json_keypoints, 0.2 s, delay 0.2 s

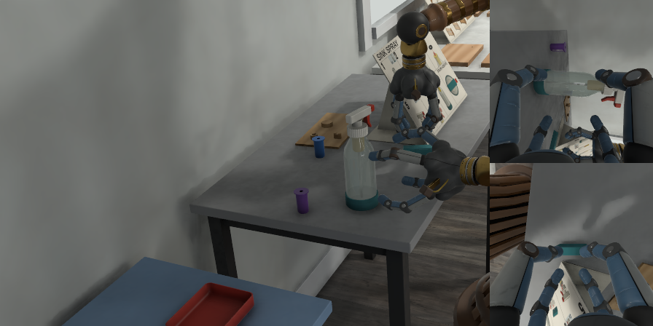R 365 -146 83, -3 -7 -100, 51 -86 5, 52, tips 0 -36 179, 36 0 179, 0 36 179, -36 0 179. L 504 150 114, 71 -68 -17, 58 42 70, 129, tips 0 74 179, 74 0 179, 0 -75 178, -74 0 179. Base. Camera 832 1551 809, 1 -91 -41, -99 5 -13
{"right": {"points": [368.4, -138.0, 202.8, 346.8, -115.4, 81.5, 383.6, -177.1, 84.8], "thumb": [0.0, -35.7, 178.8], "index": [35.6, 0.3, 178.7], "middle": [0.3, 35.7, 179.0], "ring": [-36.0, 0.1, 178.8]}, "left": {"points": [419.4, 231.7, 135.1, 547.5, 181.0, 166.1, 461.3, 118.2, 62.4], "thumb": [0.0, 73.7, 178.7], "index": [74.2, 0.0, 178.8], "middle": [0.3, -74.6, 178.4], "ring": [-74.2, 0.3, 178.8]}, "base": [0.0, 0.0, 0.000]}

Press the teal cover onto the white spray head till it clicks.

{"right": {"points": [367.0, -141.6, 146.9, 346.7, -119.0, 25.4, 382.9, -180.7, 29.0], "thumb": [0.0, -35.9, 178.7], "index": [35.9, 0.3, 178.8], "middle": [0.3, 36.1, 179.1], "ring": [-35.3, 0.1, 178.9]}, "left": {"points": [419.4, 231.8, 135.1, 547.3, 181.0, 166.0, 461.3, 118.3, 62.5], "thumb": [0.0, 74.4, 178.7], "index": [74.5, 0.0, 178.8], "middle": [0.4, -74.3, 178.4], "ring": [-74.1, 0.3, 178.8]}, "base": [0.1, 0.0, 0.000]}
